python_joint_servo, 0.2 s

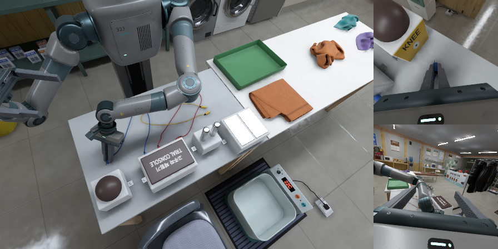R joints 14 46 53 128 -56 87 -14, 387 -375 385, 51 86 -7, 86 -51 3, 128. L joints 78 -16 -94 87 54 -73 -120, 503 -334 18, 32 -34 -88, -74 -68 0, 12. Torso joints 657. Camera 868 -197 849, -38 29 -88, 49 87 8
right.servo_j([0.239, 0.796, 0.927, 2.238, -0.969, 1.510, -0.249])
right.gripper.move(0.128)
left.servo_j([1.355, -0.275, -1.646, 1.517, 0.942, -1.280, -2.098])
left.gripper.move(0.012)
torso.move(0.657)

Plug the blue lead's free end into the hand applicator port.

left.servo_j([1.359, -0.279, -1.642, 1.519, 0.942, -1.294, -2.079])
left.gripper.move(0.000)
